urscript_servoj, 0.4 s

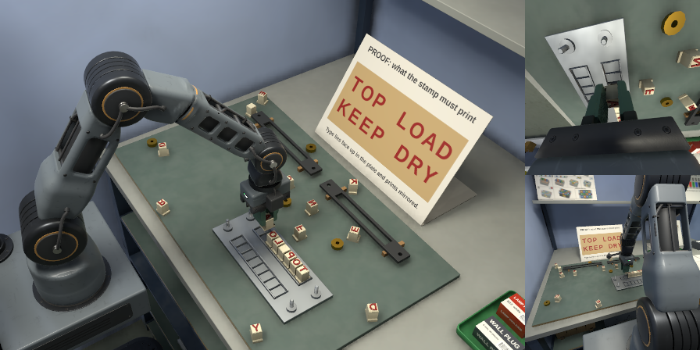R joints 11 25 110 1 44 -102, 479 -83 91, 0 1 -100, 100 0 0, 19. Torso joints 504. Base. Camera -12 -851 1070, 39 62 -69, 84 -54 0
servoj([0.1997, 0.4442, 1.9266, 0.0091, 0.7731, -1.7755])
rq_move(204)
set_torso([0.504])
set_base([0.000, 0.000, 0.0000])

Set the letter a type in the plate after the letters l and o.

servoj([0.2004, 0.5037, 1.9333, 0.0097, 0.7066, -1.7768])
rq_move(255)
set_base([0.000, 0.000, 0.0003])
